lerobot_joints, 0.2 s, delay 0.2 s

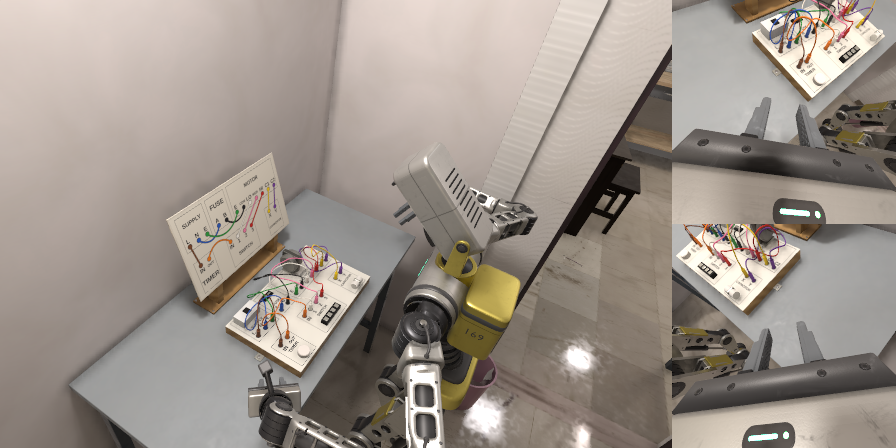R joints 110 122 -110 117 121 -64 -62, 305 -402 1018, 49 57 -66, 76 -65 0, 36. L joints 93 119 -102 117 130 -56 -69, 309 397 1018, 48 -58 -66, -77 -64 0, 36. Torso joints 453. Base. Camera 16 828 1960, 31 -71 -63, -86 -49 12
{"right_j1.pos": 109.5, "right_j2.pos": 122.3, "right_j3.pos": -110.4, "right_j4.pos": 117.1, "right_j5.pos": 121.1, "right_j6.pos": -64.1, "right_j7.pos": -62.4, "right_grip.pos": 32, "left_j1.pos": 92.6, "left_j2.pos": 118.8, "left_j3.pos": -101.8, "left_j4.pos": 117.2, "left_j5.pos": 129.6, "left_j6.pos": -56.2, "left_j7.pos": -68.8, "left_grip.pos": 33, "t1.pos": 453.4, "forward.pos": 0.0, "left.pos": 0.0, "turn_left.pos": 0.0}

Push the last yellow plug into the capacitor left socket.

{"done": true}
